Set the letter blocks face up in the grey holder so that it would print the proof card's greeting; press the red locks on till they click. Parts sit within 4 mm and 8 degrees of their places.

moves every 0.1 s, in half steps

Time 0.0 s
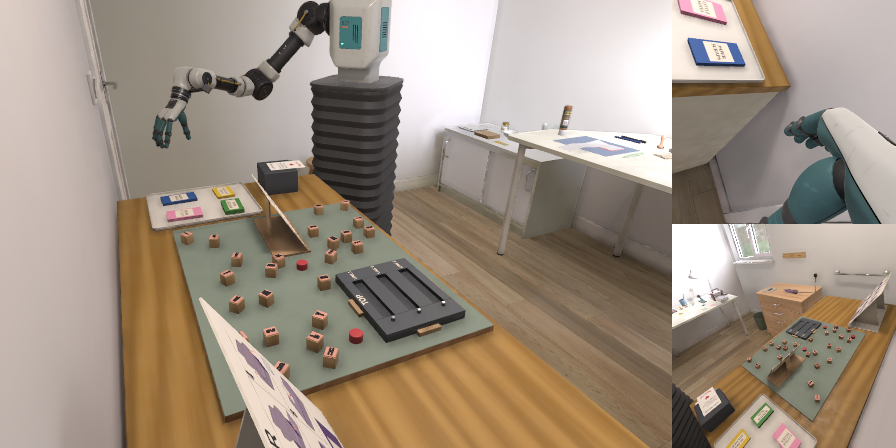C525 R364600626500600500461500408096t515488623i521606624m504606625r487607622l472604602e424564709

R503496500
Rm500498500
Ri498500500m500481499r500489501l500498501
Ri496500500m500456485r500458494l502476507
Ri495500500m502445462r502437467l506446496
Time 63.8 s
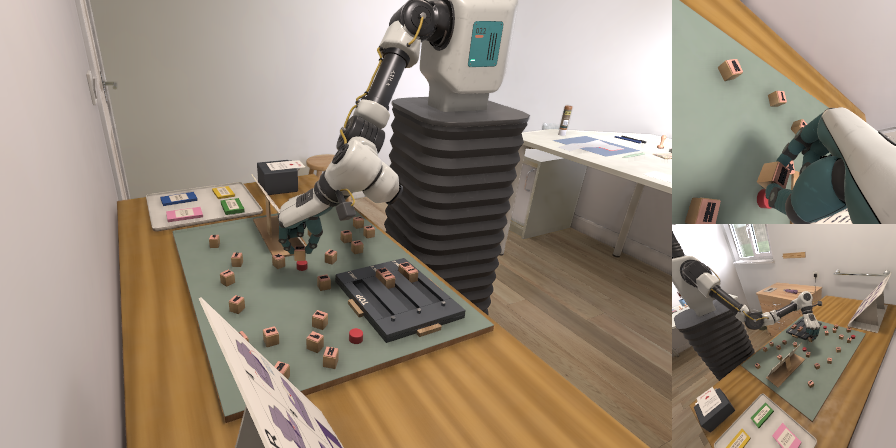C525 R485607450499597526400500497009t515530624i516563625m507544565r491541558l479541553e521568519

R601494474500476500500m500501498r499501499l500501499
R601496474500476500500
R600498475500476500500
R600502475500476500500t502512497r500502499
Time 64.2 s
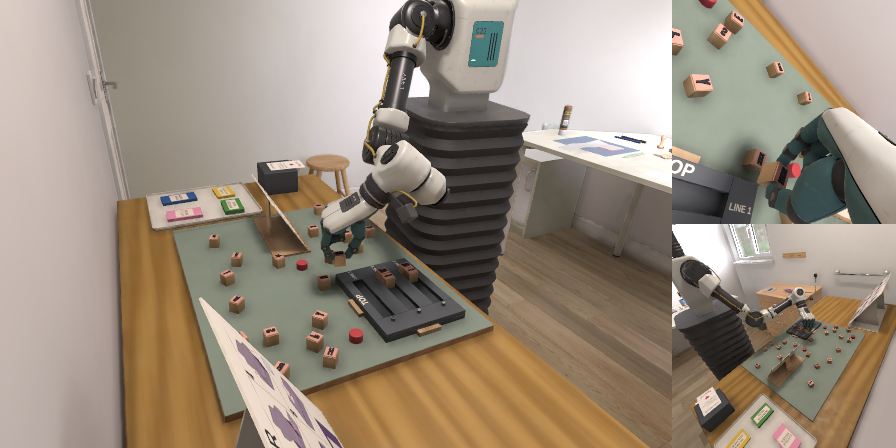C525 R508607443494597525402500478009t515530624i516563625m507545563r490542557l478542551e536572517

R597502475500476500500
R590504479500478500500
R579504482500482500500
R564506485500486500500
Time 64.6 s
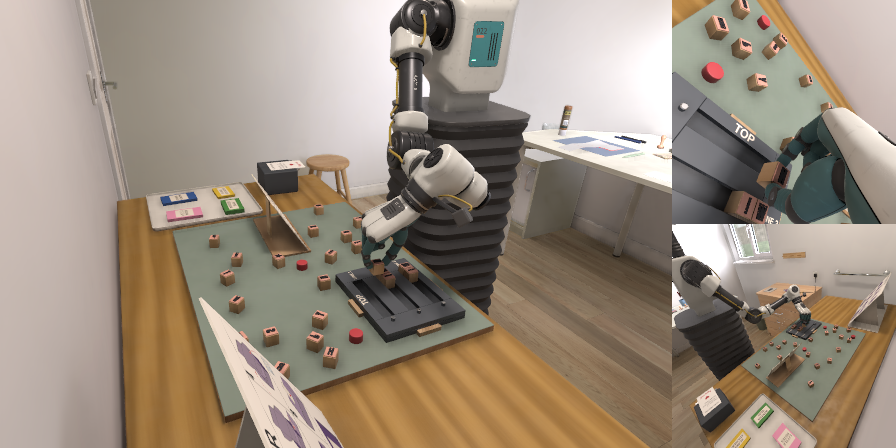C525 R526608438490596524407499463009t516530624i516563625m507545563r490543556l478542551e550573515

R551506488499488498500
R533510493499492498500
R521516497499494498500
R508520501
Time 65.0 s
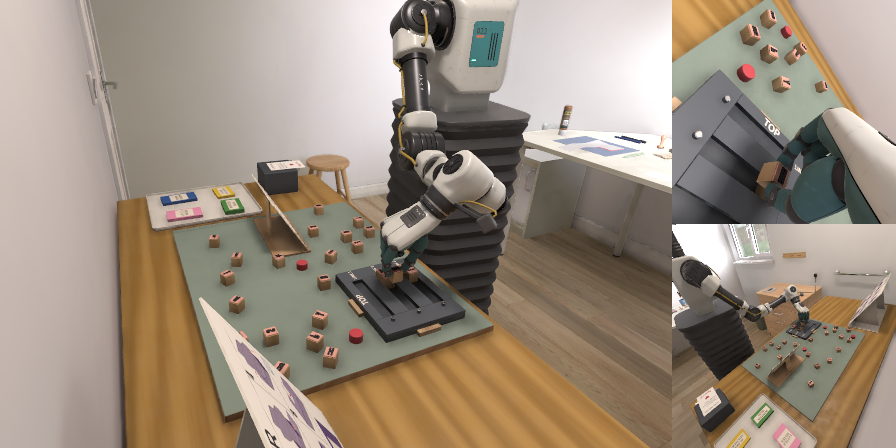C525 R534611436489597523410500457009t516530624i516563625m507545563r490543556l478542551e556573515

R503520503
R503512503
hold
hold
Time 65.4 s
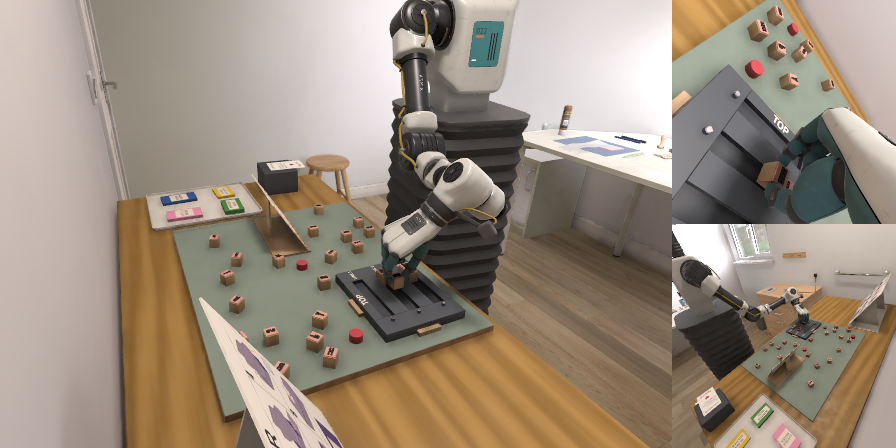C525 R534614436489597523410500457009t516530624i516563625m507545563r490543556l478542551e556574516

hold
R498500504501502502500
R497504505
R497506505
R498506504
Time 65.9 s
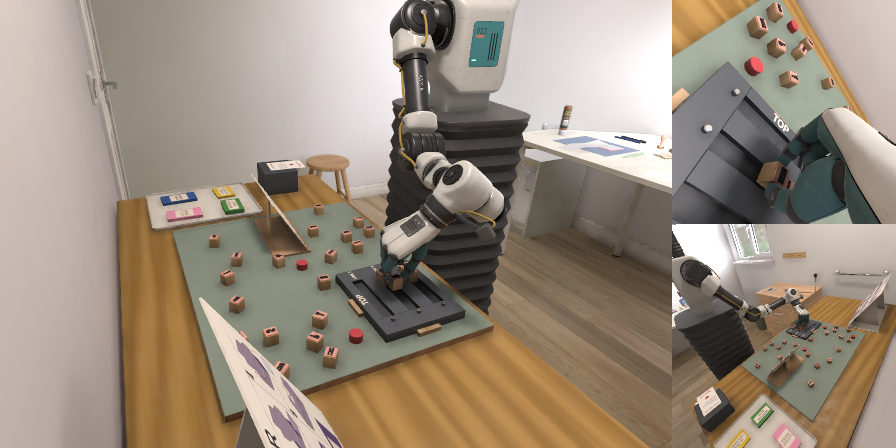C525 R534615437489596524409500458009t516530624i516563625m507545563r490543556l478542551e556574516

R500506506
R500506506
R500506506
R500504506
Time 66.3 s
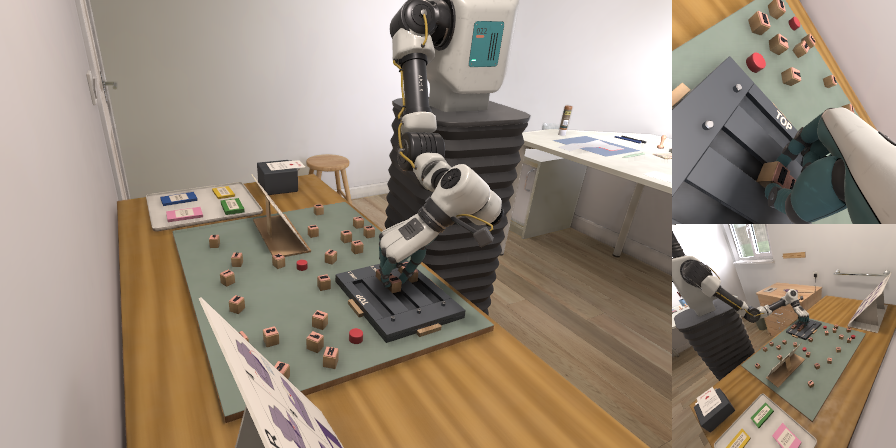C525 R533617437489596524409500458009t516530624i516563625m507545563r490543556l478542551e556574517

hold
hold
hold
R501498502t501506498i501494498
R501500502t500501500i500499500
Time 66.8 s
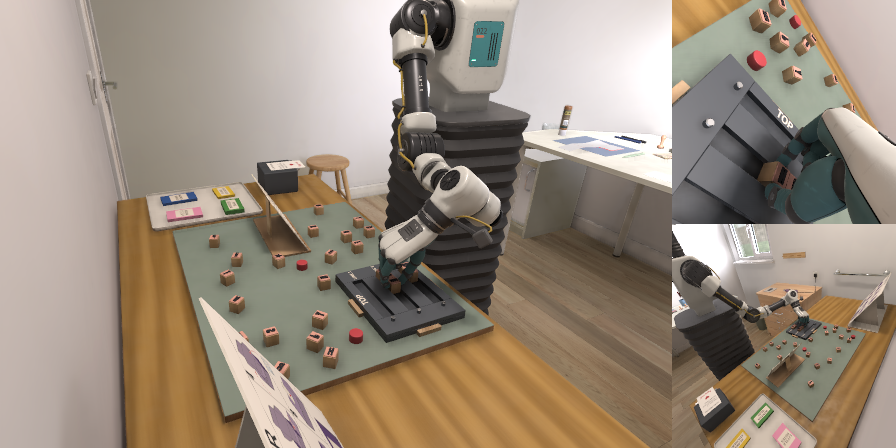C525 R533618437489596524409500458009t516530624i516563625m507545563r490543556l478542551e556574517

Rt500498500i500502500
Rt500497500i500503500
R503488503
R503478503
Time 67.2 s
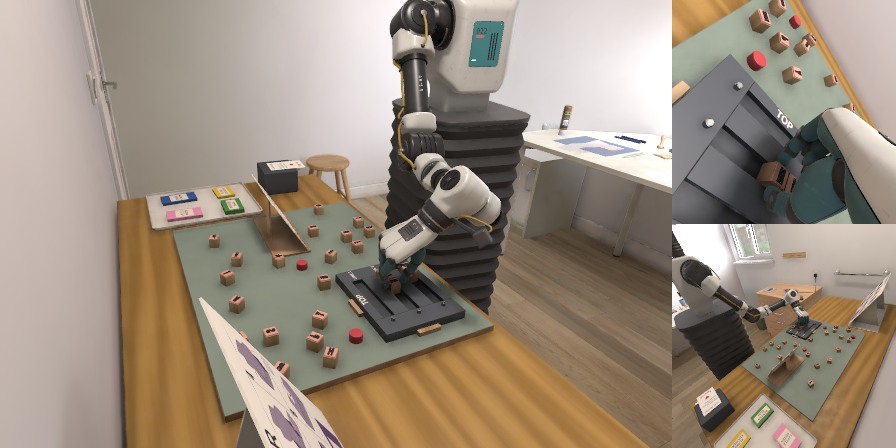C525 R533617437489596524409500458014t516527624i516566625m507545563r490543556l478542551e556574517

R503468503t500499500i500502500m500499505r500499502l500499503
R498464501t500499500m500498507r500498506
R485470505500498500500i499502500m500498508r500498504l501497504
R470478505500496500500m499500506r500497504l501499504
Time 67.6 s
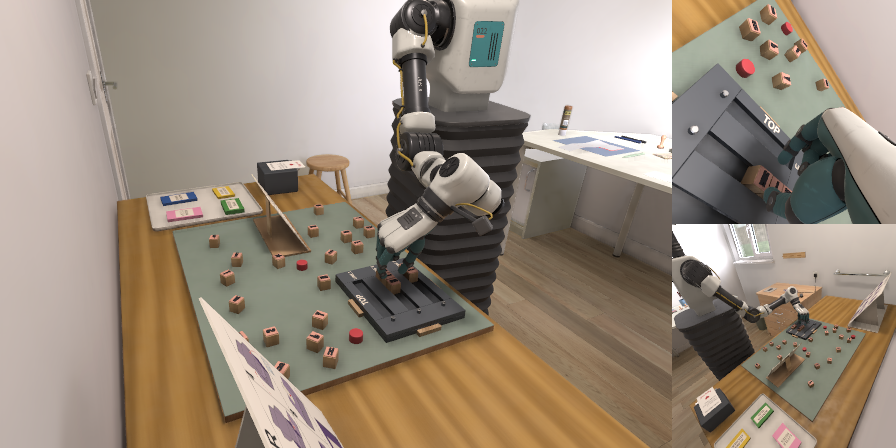C525 R532612438489597524410500457015t515526624i516568625m507543569r490541560l478540554e555574517

R447484509500494500500m499501504r500498504l500500503
R430486510500492500500m500500502l500500504
R411488513500488500500m500500502l500500502
R401490514500488500500r500501502
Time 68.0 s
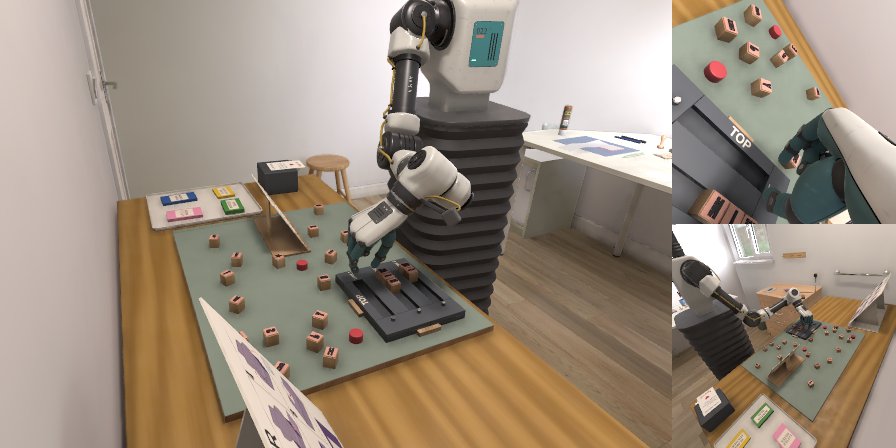C525 R516610439487596523413500451015t515526624i515569625m506543573r490539564l478539559e543575520

R395490513500486500500l500500501
R395490513498486501500
R395492513498486501500
R395494513500488500500
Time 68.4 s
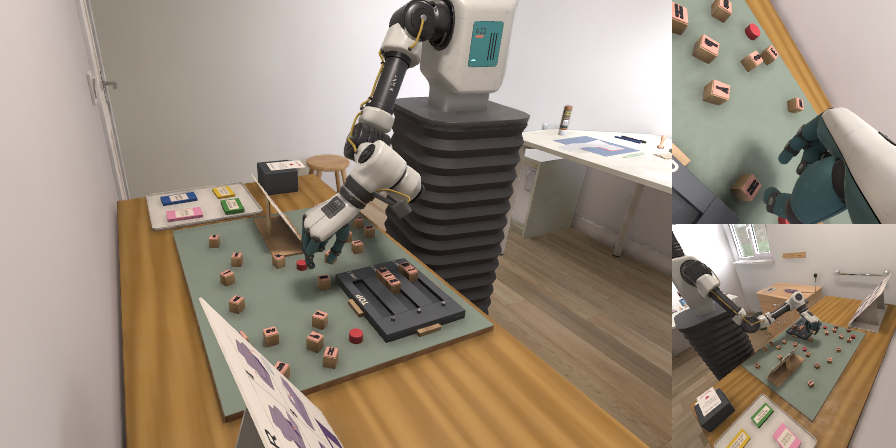C525 R494609442485596521418500443015t515526624i515569625m506543574r490540566l478539560e523573525

R395496513500488500500
R395498513500486500500
R395500513498486501500
R398500513498486501500
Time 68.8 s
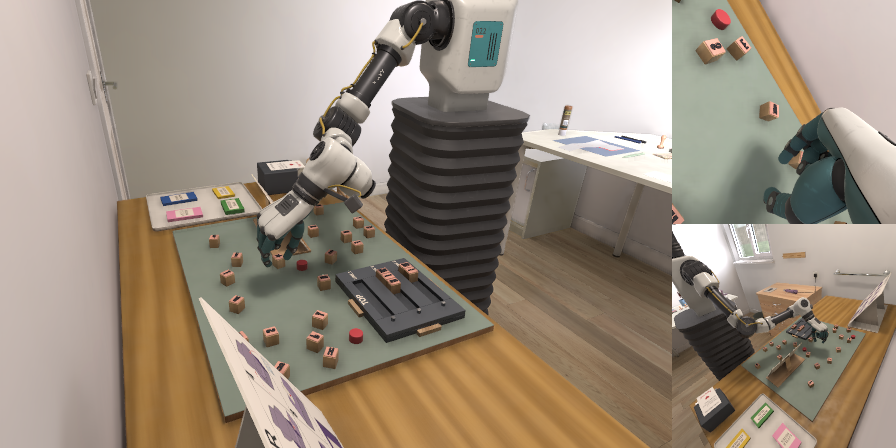C525 R472609444483596520424500435015t515526624i515569625m506543574r490540566l478539560e504565531

R408500513500488500500
R420500511500490500500
R436500508500492500500
R450500506498494501500
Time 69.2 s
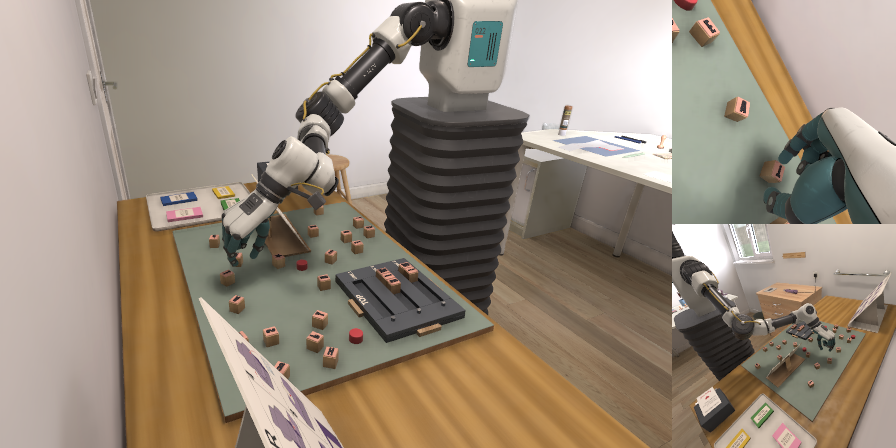C525 R457610446482596519428500431015t515526624i515569625m506543574r490540566l478539560e493557534

R466498506498496501500
R480498504
R491496502500498500500
hold
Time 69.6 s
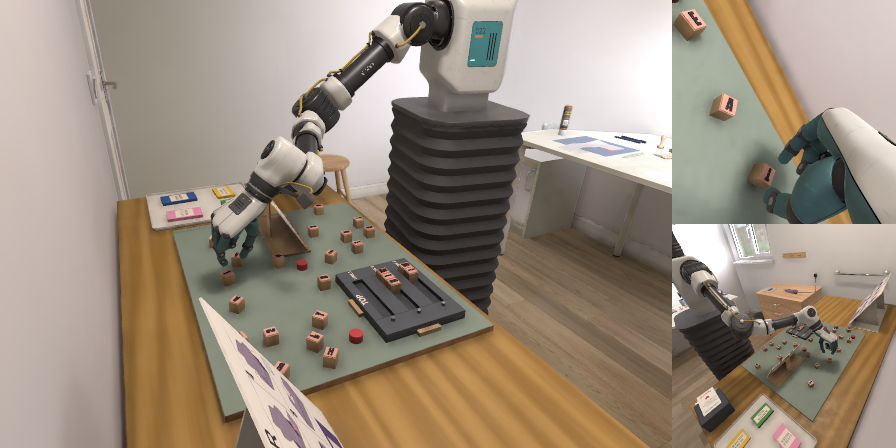C525 R452610446482597518430500429015t515526624i515569625m506543574r490540566l478539560e491554535

hold
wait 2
R490504503500498500500
R479512503500496500500
R479520503500496500500
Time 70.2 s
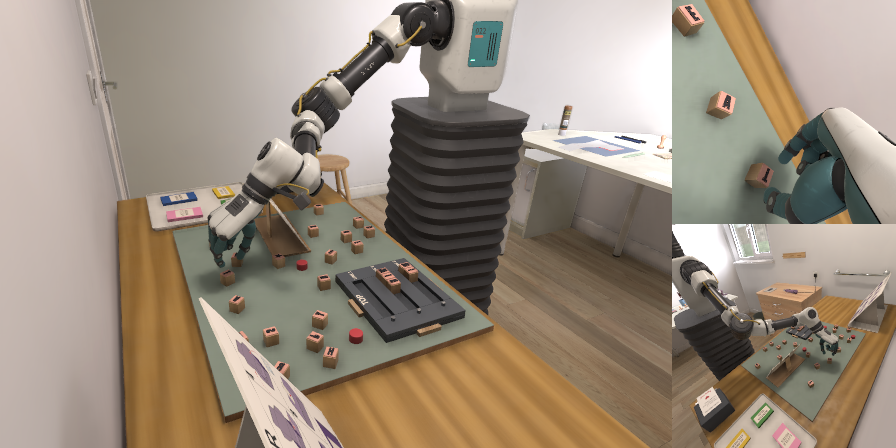C525 R450611446481596518430500428015t515526624i515569625m506543574r490540566l478539560e491554535

R489524502500496500500
R496530501
R500530500t500503500i500496500
R504524502
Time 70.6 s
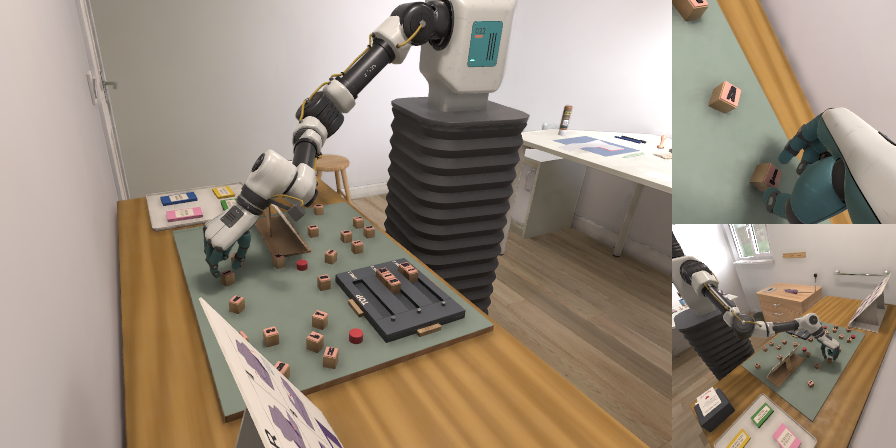C525 R448618446481597518432501427015t515526624i515568625m506543574r490540566l478539560e494557533

R501512502
R501504502t499503500i500496500
hold
Rt500498500i500496500
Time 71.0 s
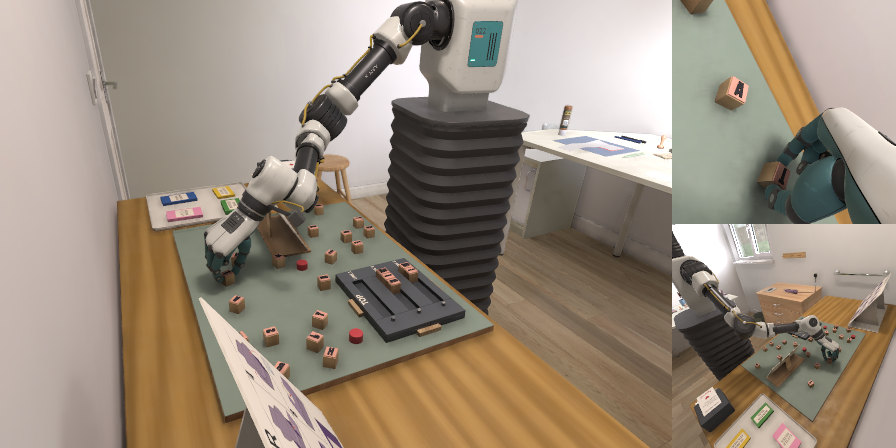C525 R448620446481597518432500427010t515529624i515565625m506543574r490540566l478539560e495558533

Rt500502499i500497499
R503488503t501508498i501492498m500500498r500500498l501500498
R503478503t502514496i502489496m500500497r500500497
R501462502m500500497l501500497
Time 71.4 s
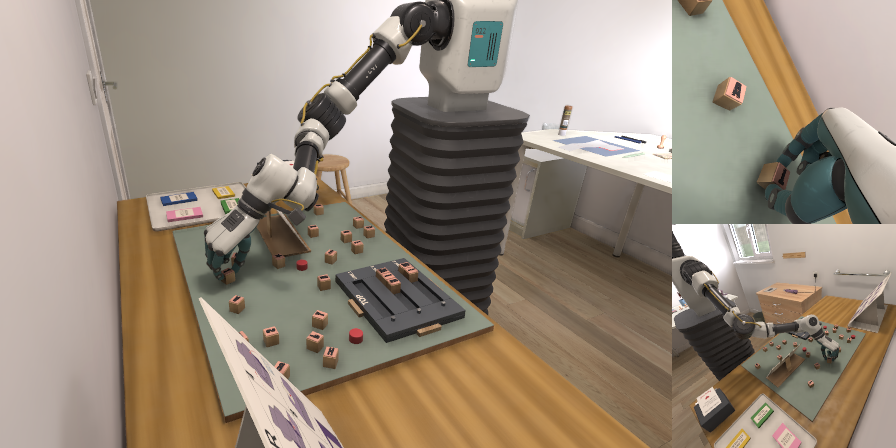C525 R448620446481596518432500427009t515529624i515563625m506543573r490540565l479539559e494557534

R503452500t501513497i502488496m500500497r500500497
R511450498500492500500m500500497r500500497l501500498
R524458498500482500500m500500497l501500498
R538468499500468500500m500500497r500500497l500500498
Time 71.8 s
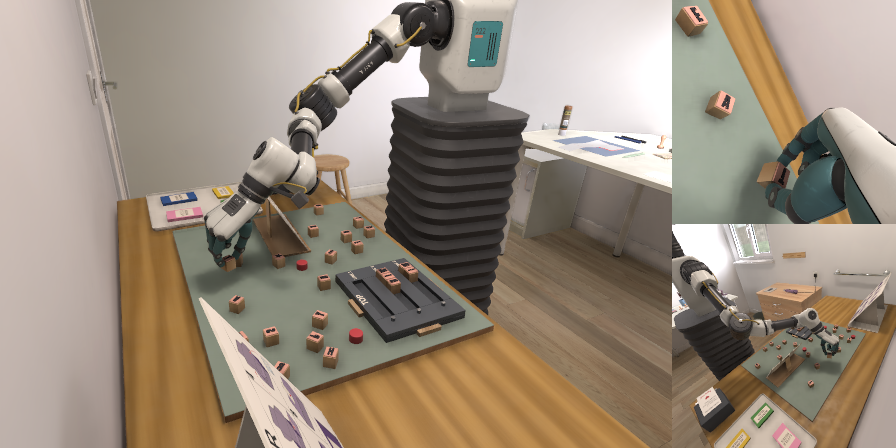C525 R449611446480597517435500424008t515530624i516563625m506543569r490540561l479539556e488552537

R551478495500458500500
R563486494500446500500m500500497r500501497l500500498
R570490493500440500500
R573492493500438500500m500500497l500501498
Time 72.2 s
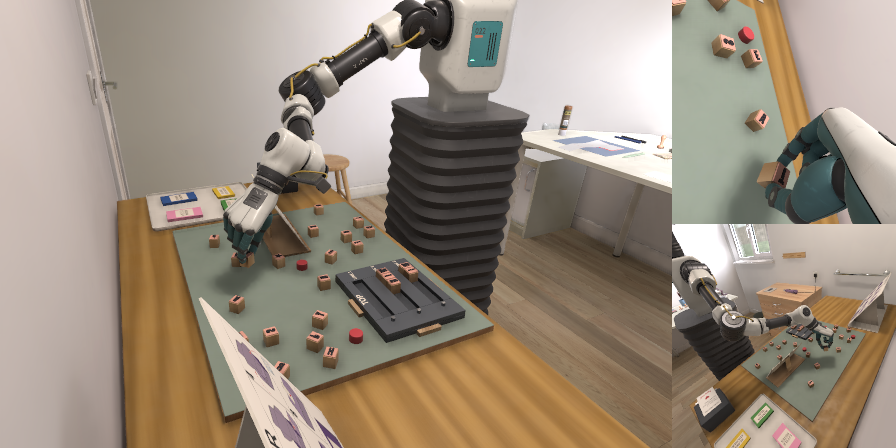C525 R461608444475596509467500406008t515530624i516563625m506543565r491540558l479540553e481544543

R572492491500438497500
R572494491500438497500m500501498r499501499
R573494490500436500500
R574494492500436500500m500502499r499501499l500501499
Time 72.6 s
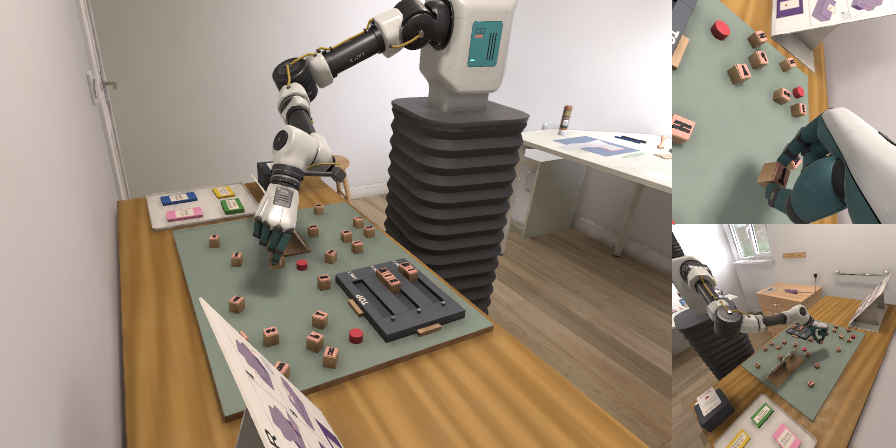C525 R474607442474596499505500400009t515530624i516563625m506544563r490541557l478540552e477538545

R572494491500438500500
R569496491500438497500
R569496491500438497500r500502499
R567496492500440500500
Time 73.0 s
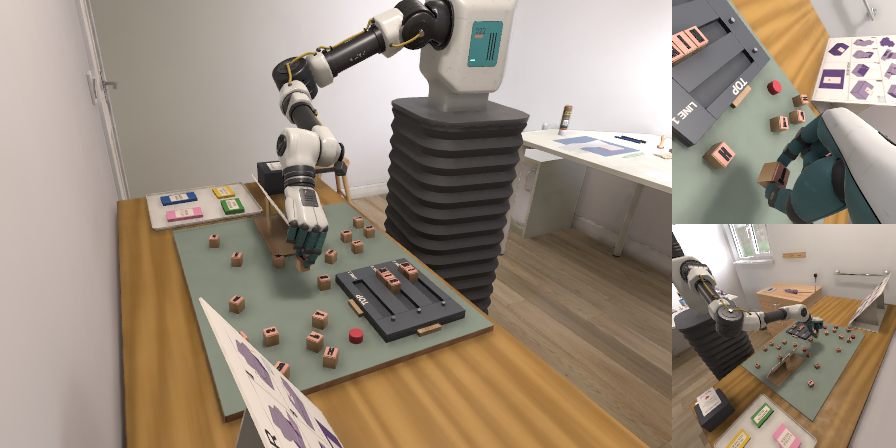C525 R489607440478597487552500415009t515530624i516563625m506545562r490542556l478541551e478537543

R566496494500440500500
R567498492500440500500
R569498491500438500500
R572500491500436500500
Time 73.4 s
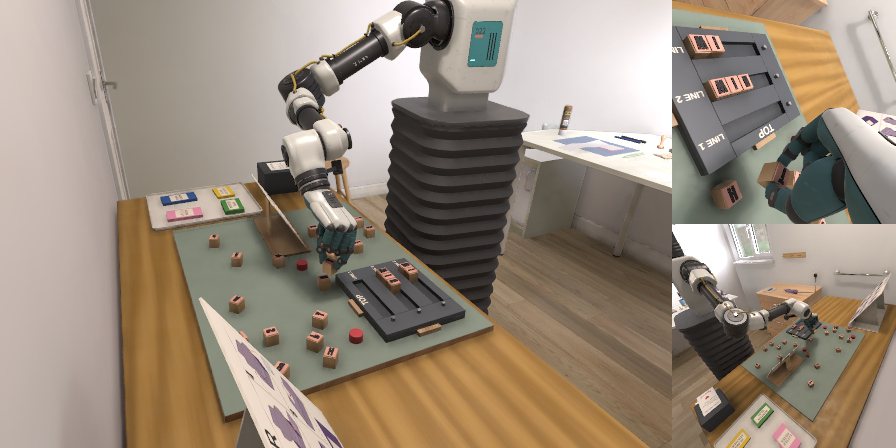C525 R501607438484597479579500439009t515530624i516563625m506545562r490543556l478541551e483545538

R570498490500436500500
R572500489500436500500
R570500490500436500500
R570502490500436500500
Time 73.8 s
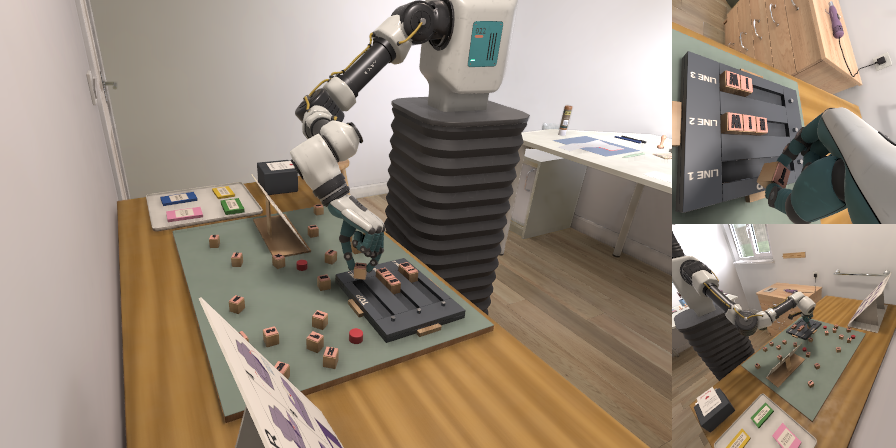C525 R518607435496597474599500485009t515530624i516563625m506545562r490543556l478541551e495555528

R567500490501438502500
R563500491501442502500
R554500493501450502500
R544504496500460500500
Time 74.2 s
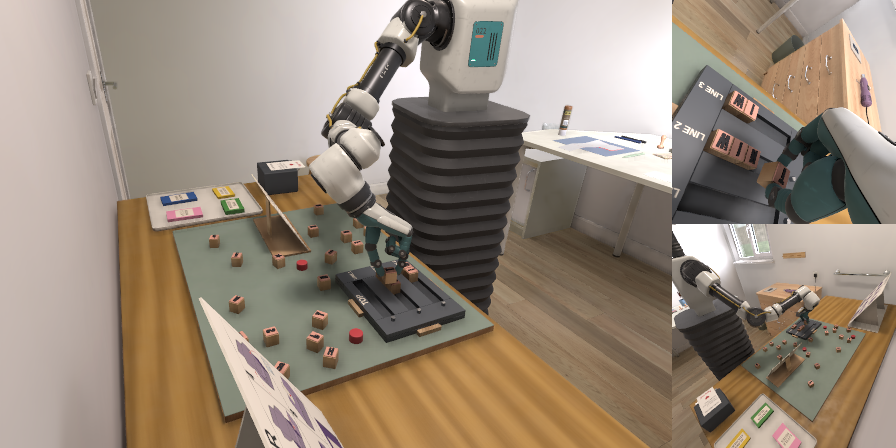C525 R531608433507597475597500526009t515530624i516563625m506545562r490543556l478541551e512560514

R534504497500468500500
R523510499500478500500
R513514500501488502500
R505518503501496502500
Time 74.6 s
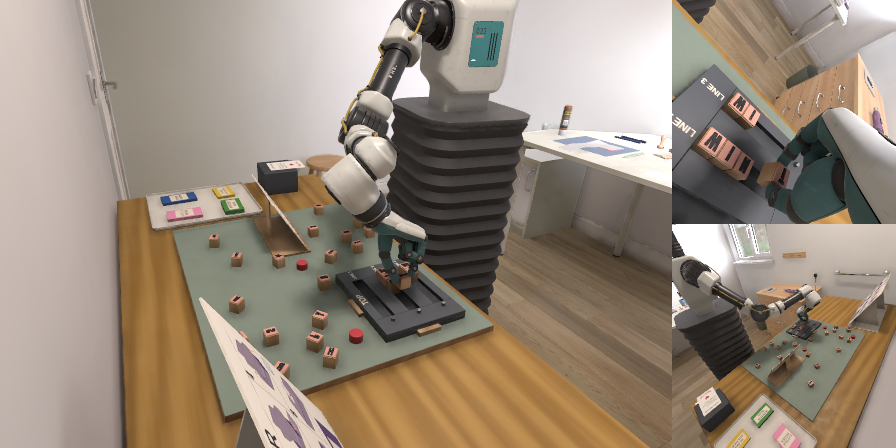C525 R536611432511597477591500542009t515530624i516563625m506545562r490543556l478541551e520560508

R504518502
R503512503498500501500
hold
hold
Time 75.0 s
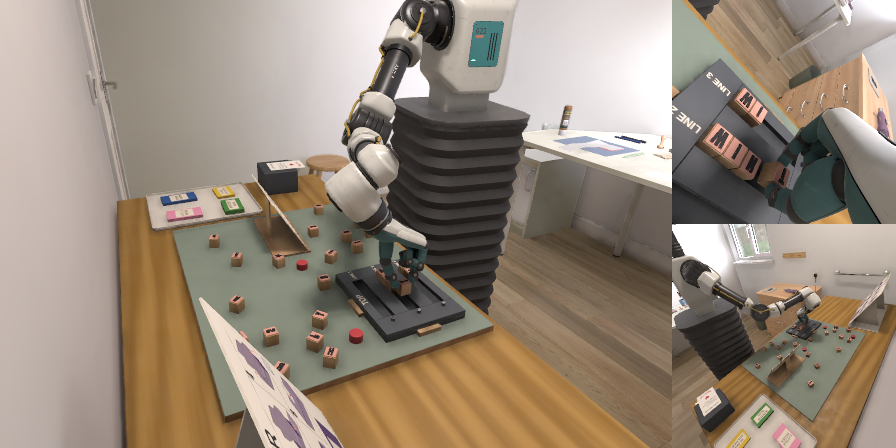C525 R537614432511597477591500542009t515530624i516563625m506545562r490543556l478541551e521560508

hold
R500496503
hold
R498496504
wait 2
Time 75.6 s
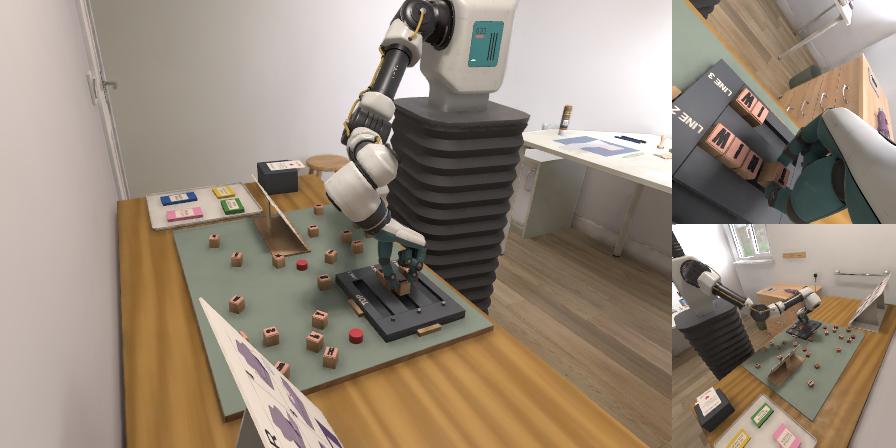C525 R536614432510597477591500542009t515530624i516563625m506545562r490543556l478541551e521560508

hold
R500496506499500498500
R498498507
R495498507
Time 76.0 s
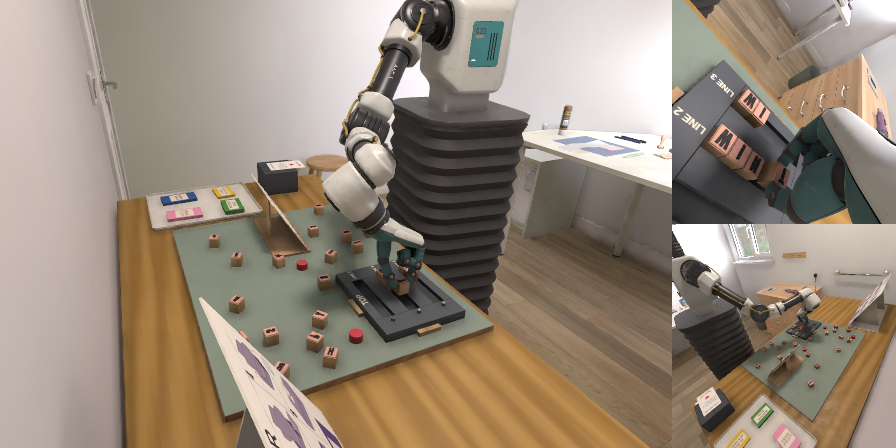C525 R536614433511596476591500542009t515530624i516563625m506545562r490543556l478541551e520560509

R498500504
R501504504502500499500
R502508506
R501508504
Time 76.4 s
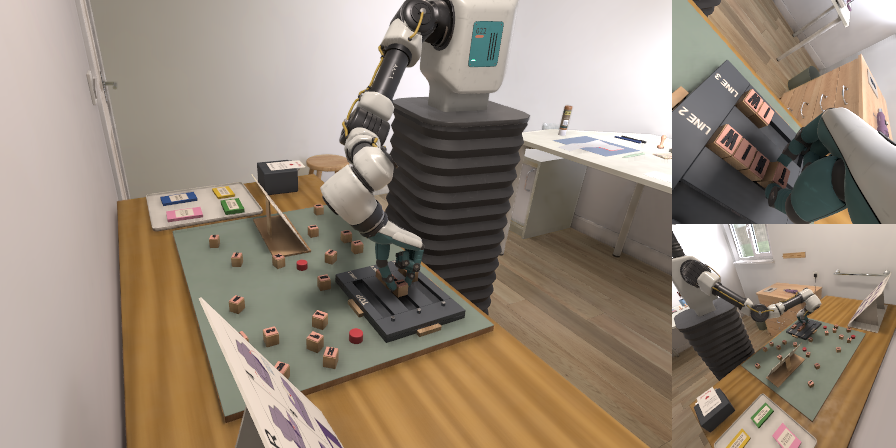C525 R535616433512597477591499542009t515530624i516563625m506545562r490543556l478541551e520560508

R500506506
R500504506t502513497
R500502506
hold
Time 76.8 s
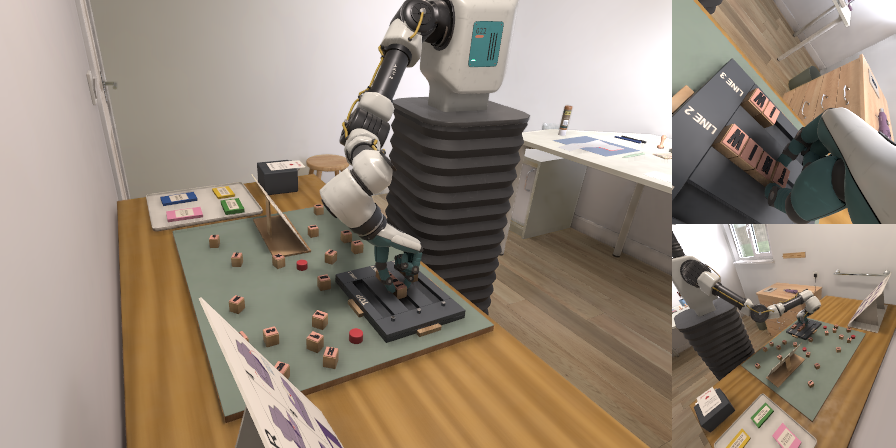C525 R535617434512597477591499542009t516530624i516563625m506545562r490543556l478541551e520561509

R501496504
hold
hold
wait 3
R503498503
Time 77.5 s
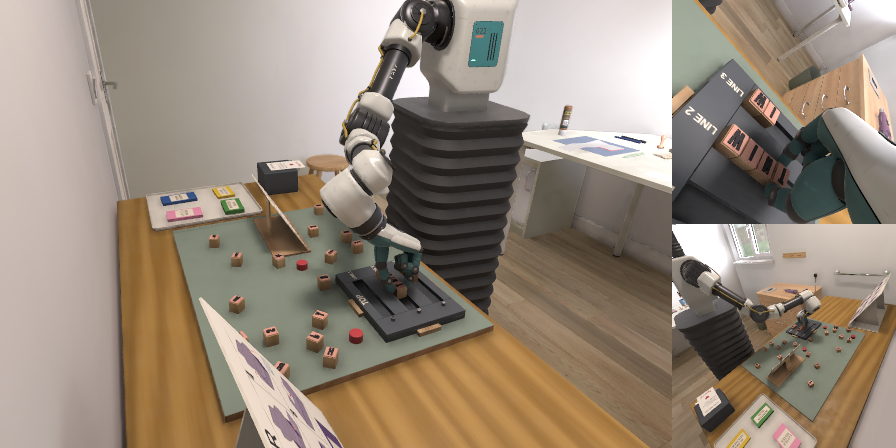C525 R535617434512597477591499542009t516530624i516563625m506545562r490543556l478541551e520561509

hold
R504496505
hold
hold
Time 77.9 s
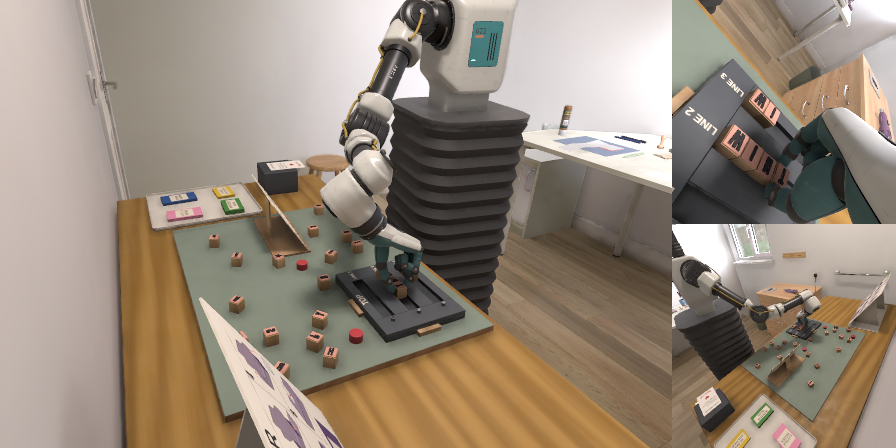C525 R535617434512597477591499542009t516530624i516563625m506545562r490543556l478541551e520561509

R503498503t501510497i501491498
R503500503t500503499i500497499
Rt500499500i500501500
Rt500497500i500503500
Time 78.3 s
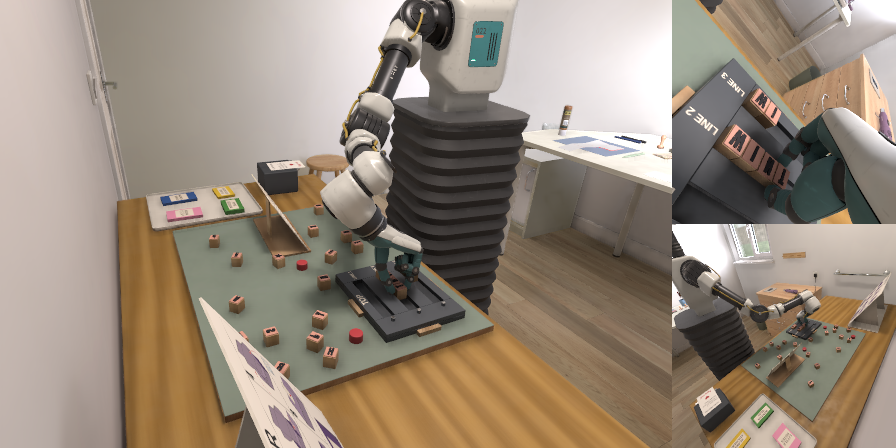C525 R535618434512597477591499542011t515529624i515564625m506545562r490543556l478541551e520561509

R501488504t500497500i500503500
R500478503
R500468503t500498500m500500501r500499501l500500501
R500464503t500496500i500504500m500499505r500498504
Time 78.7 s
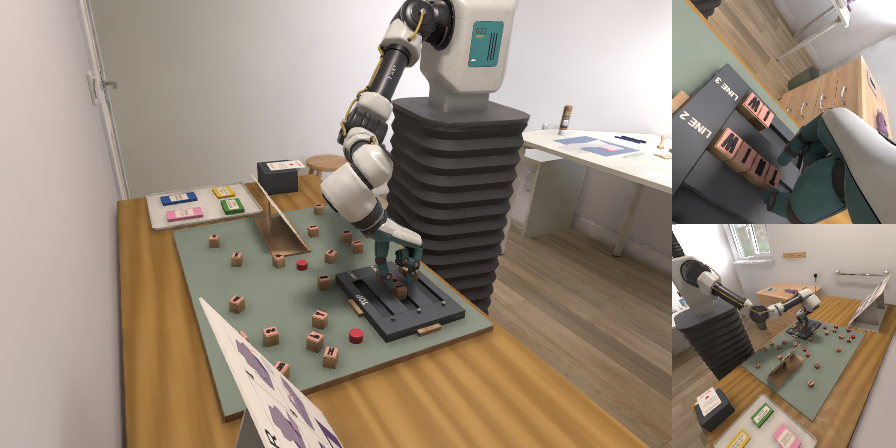C525 R535615434512597477591499542015t515526624i515566625m506546563r490543556l478541551e519561510

R487468506501506502500i500504500m500499506l501498505
R471476509505514503500i500504500m500500506r500498506l501499503
R451480516510522505500m500500506r500500504l501497504
R432484522514530504500m500499505r500500502l501498503
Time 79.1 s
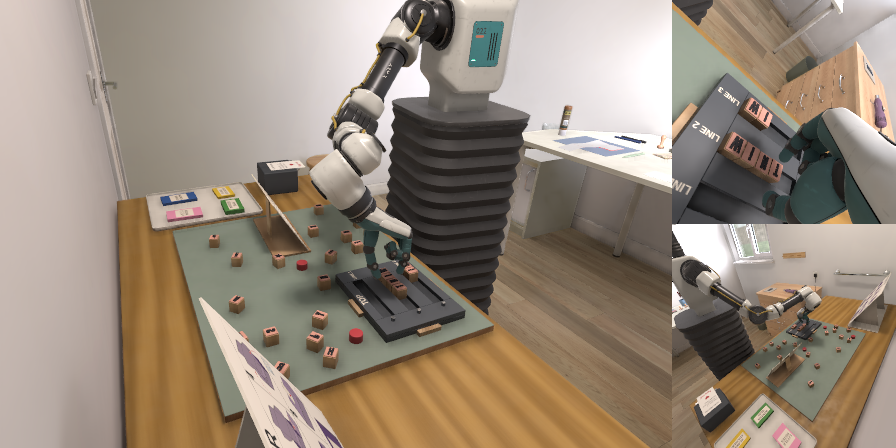C525 R528610436507598480595500532021t515522624i515571625m507544571r490541562l479539556e513559512

R413486524517536504500m500500502r500500502
R404492527520540504500m500500502r500500502l500500502
R409498525520540504500m500500502r500500502
R420502524517536501500r500500502
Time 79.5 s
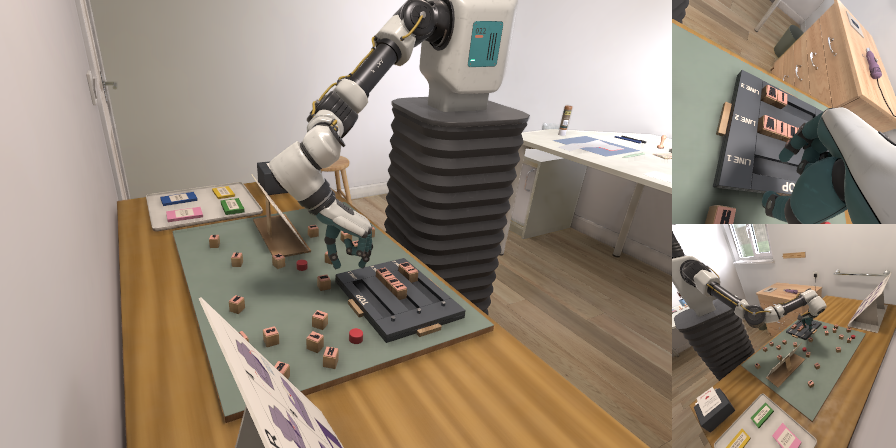C525 R511609441501600491600500508021t515522624i515571625m507544573r490541564l479538558e502554517

R435504519514528501500l500501501
R449504514511522501500
R468502509506516500500
R480500507503510500500
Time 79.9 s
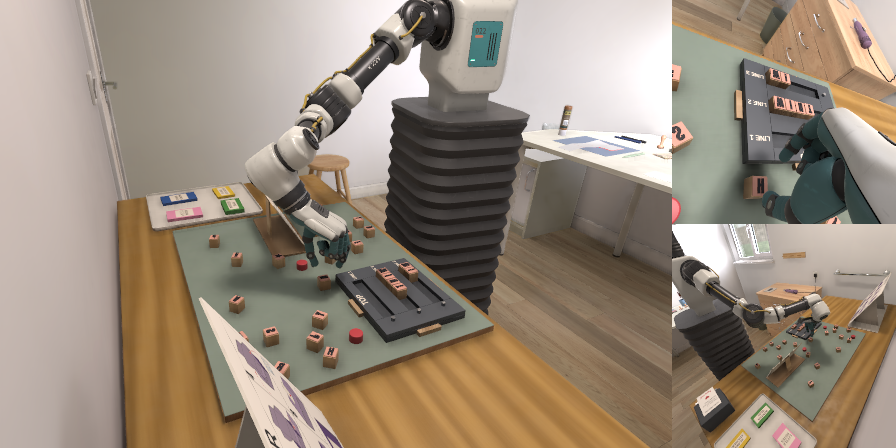C525 R499611444500600499599500490021t515522624i515571625m507544574r490541566l478539559e497550518

hold
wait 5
R504496502
hold
hold
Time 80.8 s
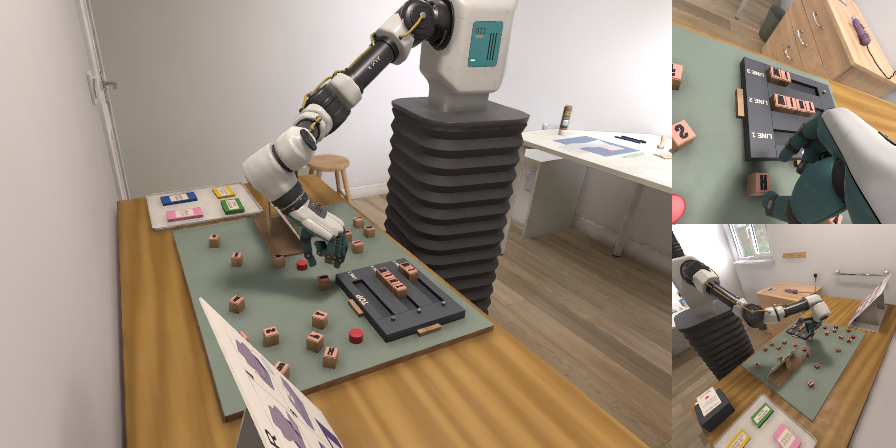C525 R498611444500600500599500489021t515522624i515571625m507544574r490541566l478539559e497550518

hold
R500512503500502500500
R500530503500506500500
R501538504
R501534502t500505500i500497500
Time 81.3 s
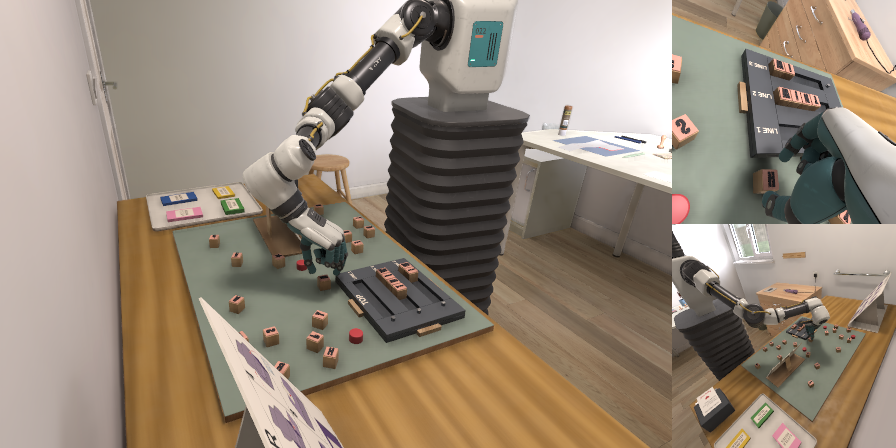C525 R498616444500600500599500487021t515522624i515571625m507544574r490541566l478539559e499552517

R503524503
R503514503i500497500
Rt500504500i500497500
Rt500504500i500497500
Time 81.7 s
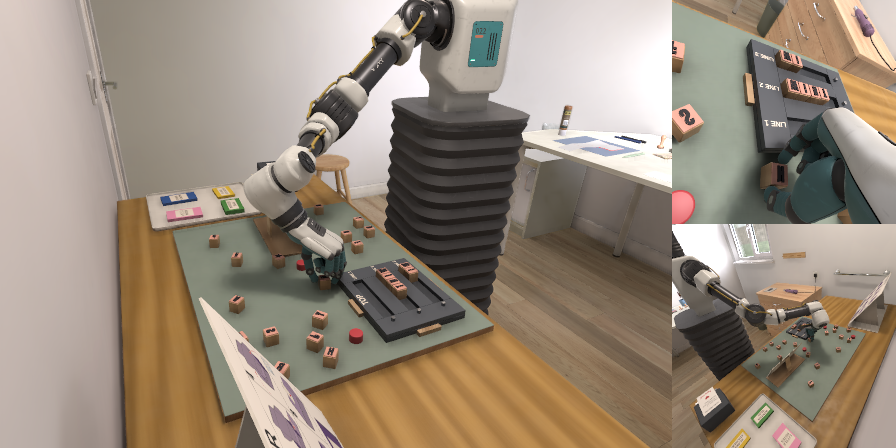C525 R498620444500600500599500487014t515527624i515568625m507544574r490541566l478539559e502553515

Rt500504500i500497500
Rt500504500i500496500
Rt500501500i500499500
Rt500506498i500493498m500500498r500500499l501500499
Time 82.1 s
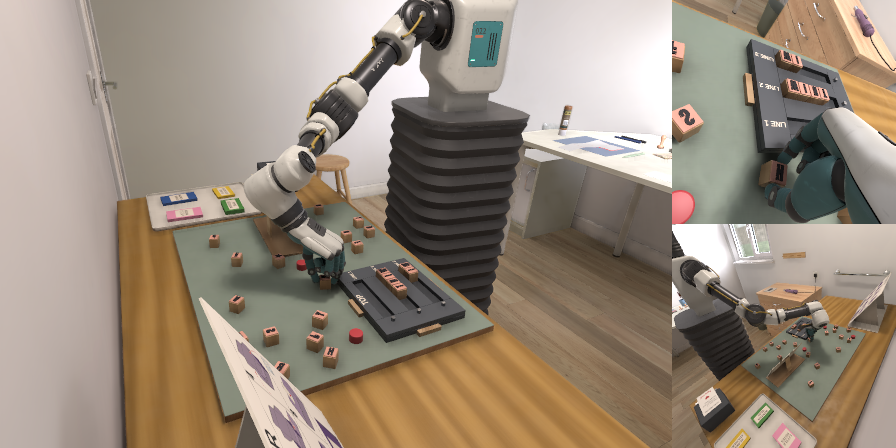C525 R498620444500600500599500487011t515530625i515567625m507544574r490541566l478539559e501553516

R503488503t501512496i502488496m500500497r500500497l501500497
R503478503t501513496i502487496m500500497
R501462502t501513496m500500497r500500497l501500497
R501452502m500500497r500500497l501501498
